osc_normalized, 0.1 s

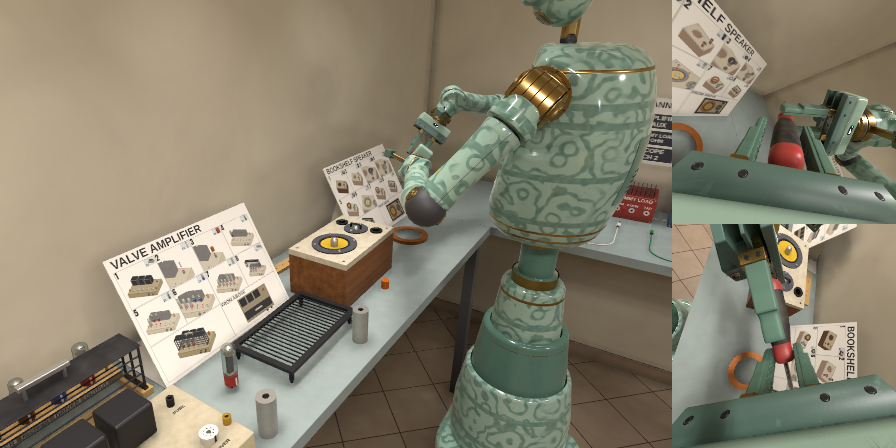R 438 -92 329, 33 54 -77, 77 32 55, 26. L 424 -60 327, 44 -90 -7, -50 -31 81, 48. Base. Camera -181 1318 735, 50 -77 -40, -84 -55 0

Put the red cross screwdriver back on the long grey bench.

[0.000, 0.000, 0.000, 0.000, 0.000, 0.000, 0.71, -0.019, 0.041, 0.004, 0.000, 0.000, 0.000, 0.13, 0.000, 0.000, 0.000]
